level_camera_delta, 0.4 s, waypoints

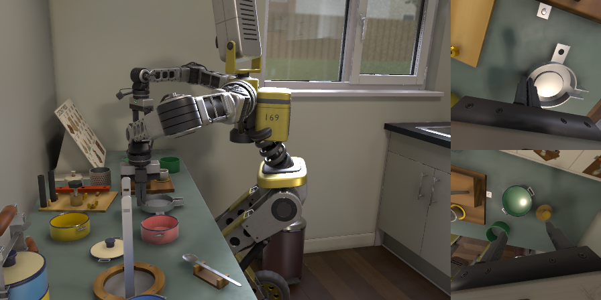R -332 303 1515, 0 100 0, -67 0 75, 80. L -240 437 1060, 0 100 1, 96 0 29, 1. Base. Camera 465, 1 25 97, 100 -3 0

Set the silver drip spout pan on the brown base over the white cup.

R500500500 L482350514500501500499 B500500500
